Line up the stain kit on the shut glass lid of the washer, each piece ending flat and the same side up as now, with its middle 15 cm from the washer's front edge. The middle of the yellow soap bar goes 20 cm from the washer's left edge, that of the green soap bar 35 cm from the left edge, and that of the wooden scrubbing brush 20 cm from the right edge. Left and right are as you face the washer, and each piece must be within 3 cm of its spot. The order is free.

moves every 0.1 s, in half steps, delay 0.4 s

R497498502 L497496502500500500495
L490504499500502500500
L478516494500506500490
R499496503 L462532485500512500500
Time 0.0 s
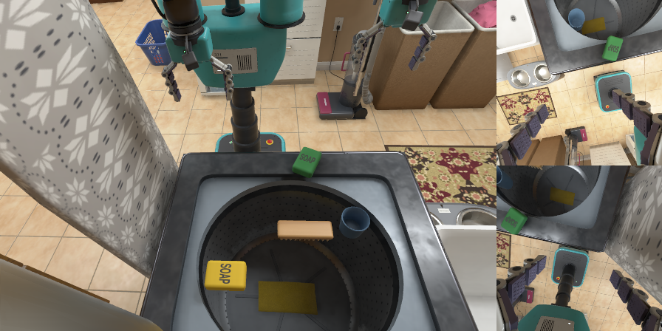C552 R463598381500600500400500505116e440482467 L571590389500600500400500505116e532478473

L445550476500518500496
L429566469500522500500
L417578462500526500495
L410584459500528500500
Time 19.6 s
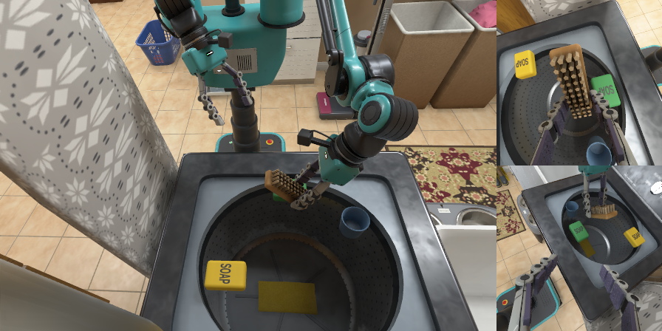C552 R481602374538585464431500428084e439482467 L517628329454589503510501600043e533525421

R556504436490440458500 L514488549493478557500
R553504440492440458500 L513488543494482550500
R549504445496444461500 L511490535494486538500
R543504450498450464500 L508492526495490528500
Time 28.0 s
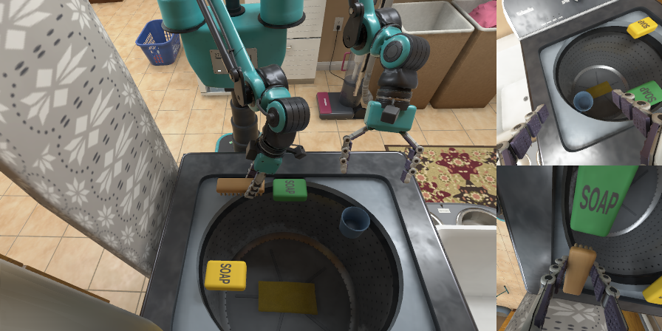C552 R489644347466594502495500400043e469536429 L559622334485582444403500526116e542502439

R499506503500500500527
hold
hold
hold
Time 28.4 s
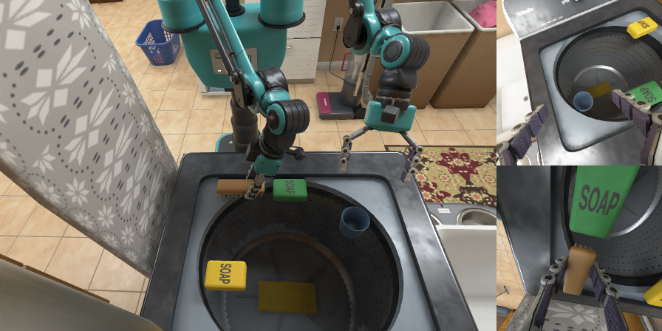C552 R489646347466594502495500400043e469538429 L559622334485582444403500526116e542502439

hold
R497496502
hold
hold
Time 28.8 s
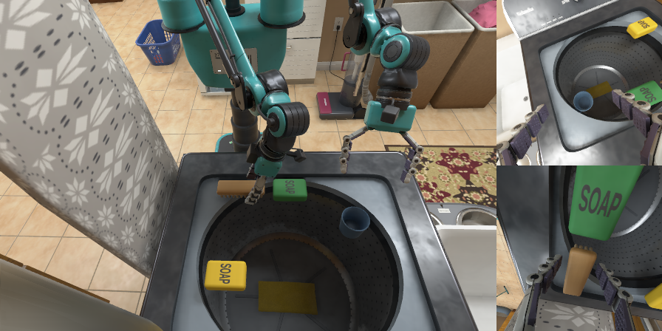C552 R489647347466594502495500400070e469539428 L559622334485582444403500526116e542502439

R498476501
R498452504
R497422506499504498500
R494400513499508498500 L496496500
R485390522498516497500 L481498495
R476390534499524494500 L461500483500498500500
R463404549499536489500 L432504470500496500500
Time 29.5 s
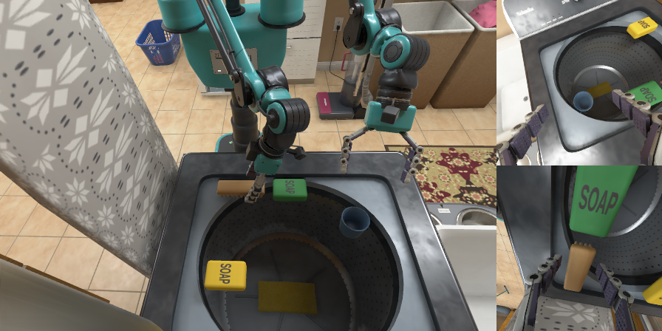C552 R489643347466594502495500400070e469537429 L559622334485582444403500526116e542502439

R457422561498546488500 L407506458500494500500
R450446570497552486500 L388510449500492500500
R448466575497556486500 L375510442500490500500
R448482578495558487500 L371512440500490500500
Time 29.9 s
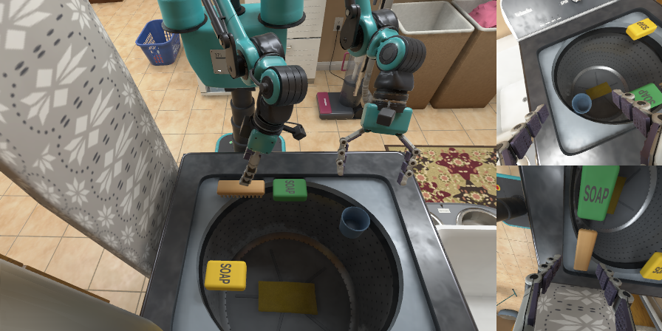C552 R487626350468595504486499401070e466524433 L555622332486582444403500525116e541503438

R449490580494560485500 L368512437500490500500
R448494578492560486500 L366512438498492501500
R446496579492560486500 L366512438498492501500
R446496579491560489500 L366512438498492501500
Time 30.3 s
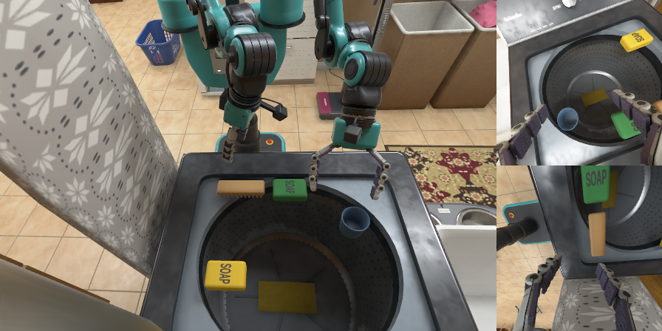C552 R479618361478597509458499409070e458509439 L538625324488582444402500521116e533505433

R446498579490560490500 L366512438500492500500
R448498578488558491500 L366514438499490498500
R447498576488558491500 L368516437499490498500
R451500572489554493500 L370518438498490501500
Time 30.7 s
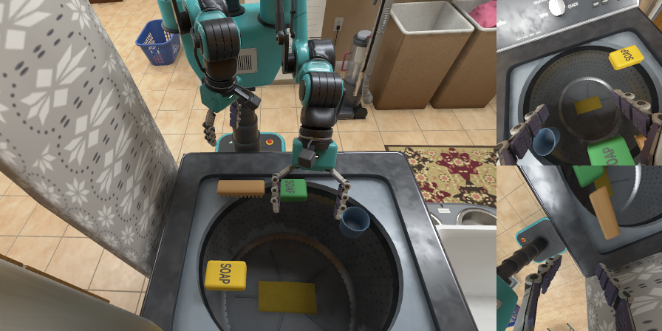C552 R471618374489599510431499428070e451498447 L517627314491582443401500516116e522510428

R456502564490550494500 L375520442498492501500
R464506550491538496500 L391522449498494501500
R475508537494528497500 L410524459498494501500
R486506524 L435526470
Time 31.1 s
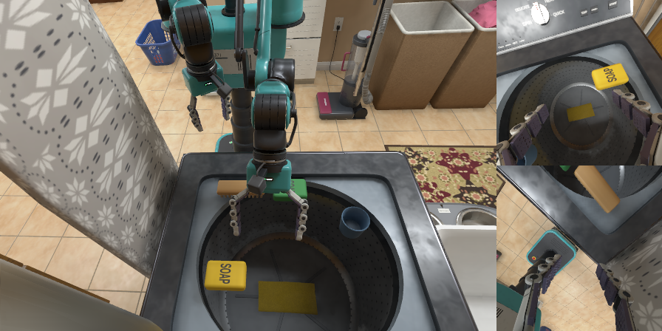C552 R463618386497600505411500455070e445490455 L495630303494582443401500510116e511518423

R494502513498508501500 L458524483
L477516492
hold
R499496503500500500500 L498500501
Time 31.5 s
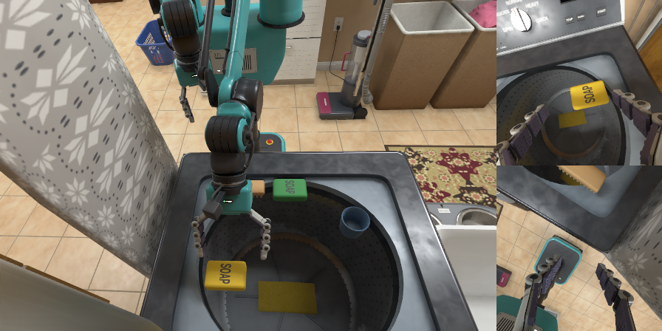C552 R458619393500600501404500473070e441486460 L479634296496582443400500507116e501529420

hold
hold
R501498502
hold
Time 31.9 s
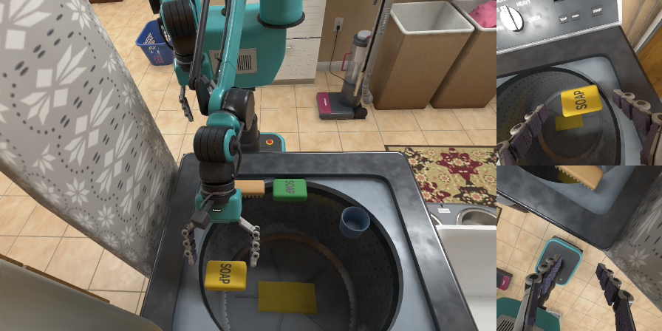C552 R457620394500600500403500477070e441485461 L474638293497582443400500505116e498535418

hold
R504498502 L503496501
R505500502
L503496501
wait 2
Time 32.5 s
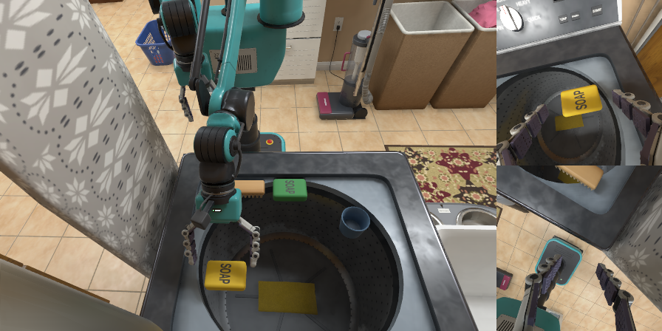C552 R457620394500600500403500477070e441485461 L474638293497582443400500506116e498535418

hold
L502514499
L502532495
L502548492
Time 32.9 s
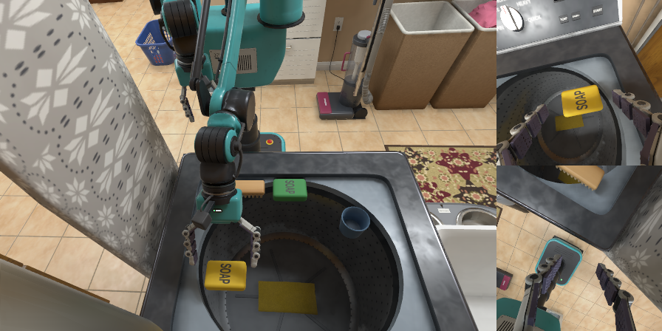C552 R458620394500600500403500476070e441486461 L474638293497582443400500506116e499535418

L502550492
L501544493
L500532496
L500518500
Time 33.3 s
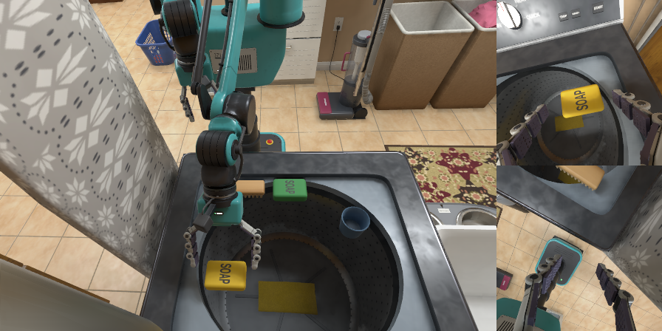C552 R458620394500600500403500476070e441486461 L474641293497582443400500506116e499537418

L501508502
hold
L501498502500500500462
hold
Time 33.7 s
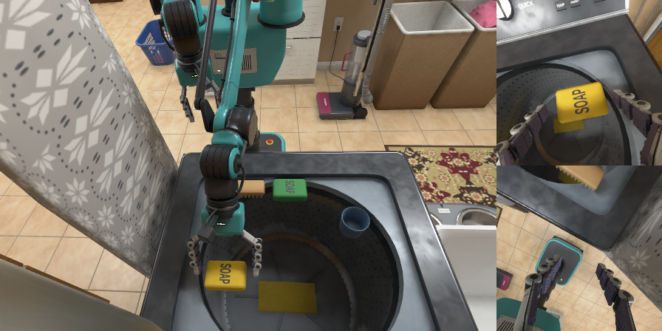C552 R458620394500600500403500476070e441486461 L475648291497582443400500506116e498544416

hold
hold
hold
hold
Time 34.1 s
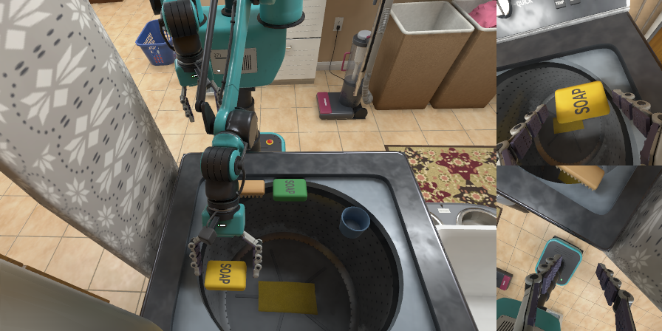C552 R458620394500600500403500476070e441486461 L475649291497582443400500506116e498546416

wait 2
L501480502
L504460502
L518444515
L537438529
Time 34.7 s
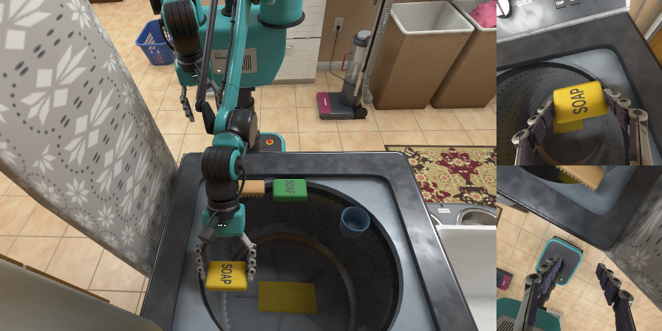C552 R458620394500600500403500476070e441486461 L475649291496582442400499506089e498546416

L565448550
L590462566
L608476577
L618486582
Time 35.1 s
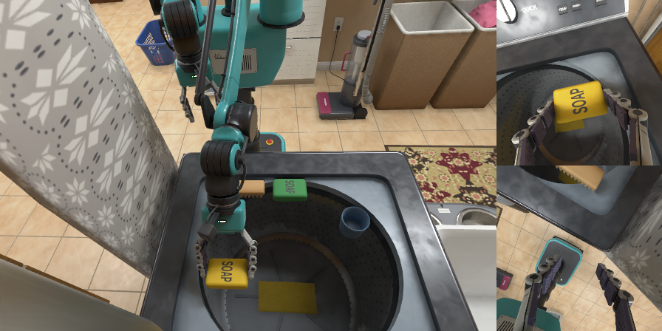C552 R458620394500600500403500476070e441486461 L476644292497582443400500506089e499542416

L623492587
L624496588
L624498588
L622498589
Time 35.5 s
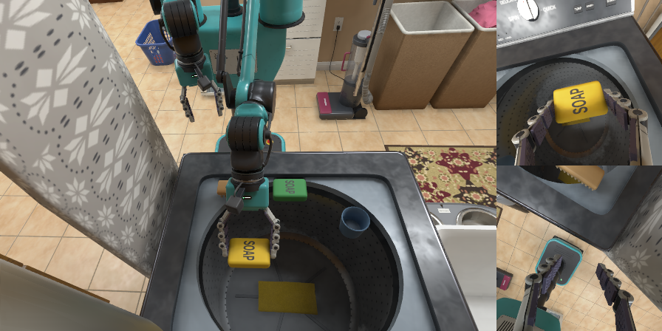C552 R458620394500600500403500476070e441486461 L488639300496581442400500506089e505528420

L622496589
L622496589
L623496587
L623498587
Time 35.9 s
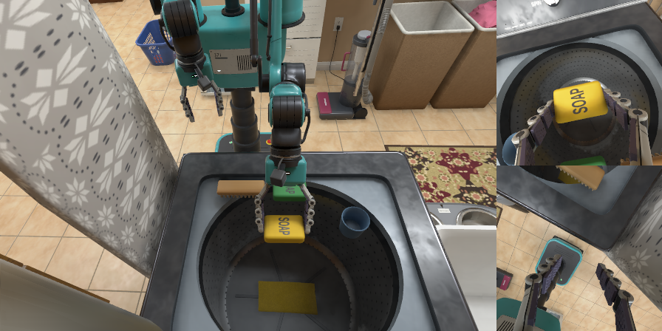C552 R458620394500600500403500476070e441486460 L508638313496581442400499506089e515518423

L620502586
L614506583
L596518572
L576530558
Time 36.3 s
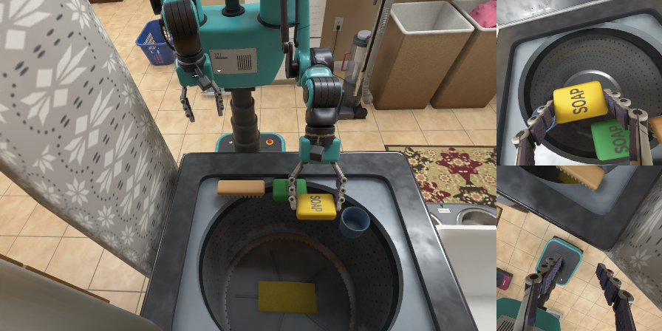C552 R458620394500600500403500476070e441486460 L530638329496582442400499506089e525513427

L549536537
L525534520
L510522510
hold
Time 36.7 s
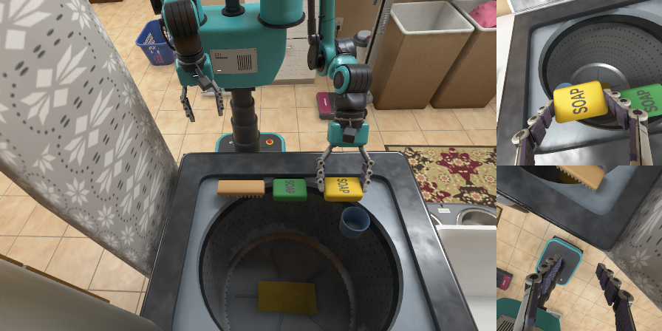C552 R458620394500600500403500476070e441486460 L548640341496582442400499506089e536511430

hold
hold
hold
hold
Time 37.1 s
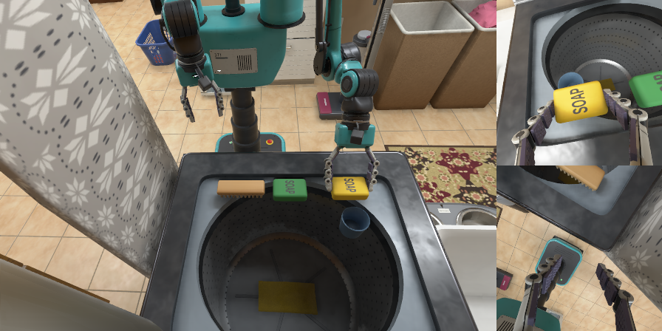C552 R458620394500600500403500476070e441486460 L553646344496582443400499506089e541515428

hold
hold
L494496501
hold
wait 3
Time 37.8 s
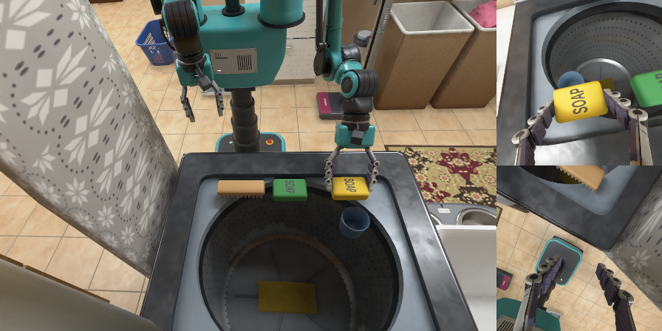C552 R458620394500600500403500476070e441486460 L553646344496582443400500506089e541515428

L499504503
L499512503
L499514503
L498510501499500498527
hold
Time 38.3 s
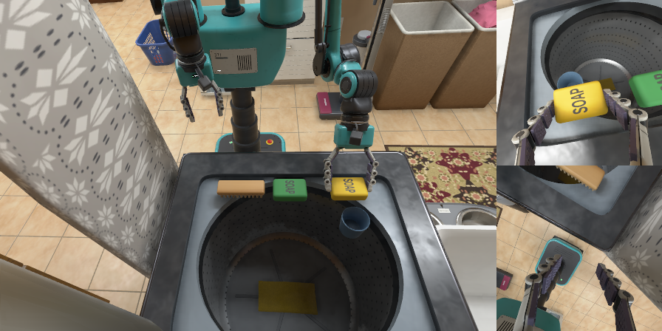C552 R458620394500600500403500476070e441486460 L553646344496582443400500506089e541515428

hold
hold
hold
hold
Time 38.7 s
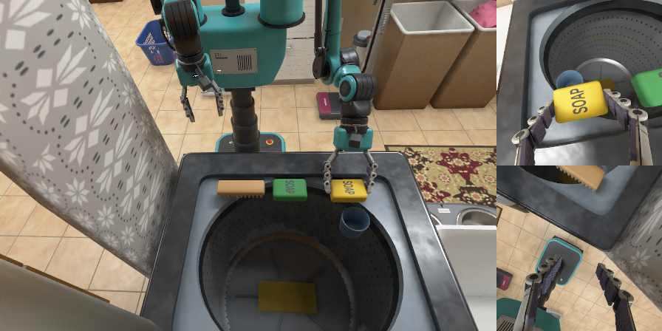C552 R458620394500600500403500476070e441486460 L553649344497582443400500506091e541517427

L498478504
L498454504
L499420510
L498396517
L500382537
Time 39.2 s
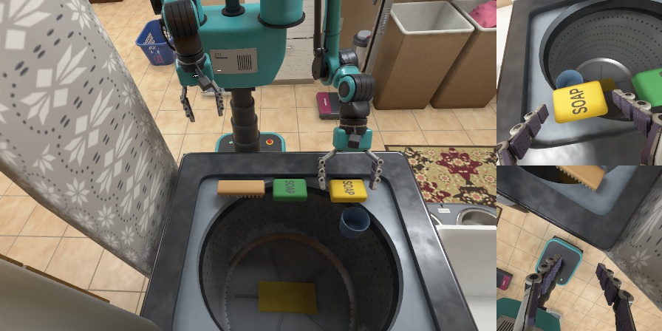C552 R458620394500600500403500476070e441486460 L553649344497582442400500506116e541518426

L500380553
L500394564
L499412567
L500436557
